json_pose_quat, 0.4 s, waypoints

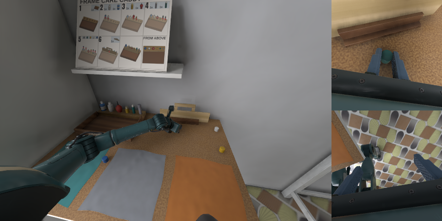R 255 -352 180, 0 1 -100, 0 -100 -1, 110. L 632 116 19, 71 -29 -64, -39 -92 -1, 22. Base. Head 18 33. Camera 114 27 474, 80 26 -55, 31 -95 0
{"right": {"position": [0.255, -0.352, 0.180], "rotation": [0.004, -1.000, 0.000, 0.001], "gripper": 0.110}, "left": {"position": [0.632, 0.116, 0.019], "rotation": [0.078, 0.888, -0.183, 0.415], "gripper": 0.022}, "base": [0.000, 0.000, 0.000], "head": [0.314, 0.578]}

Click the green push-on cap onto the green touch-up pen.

{"left": {"position": [0.626, 0.125, 0.047], "rotation": [0.077, 0.888, -0.179, 0.416], "gripper": 0.000}}
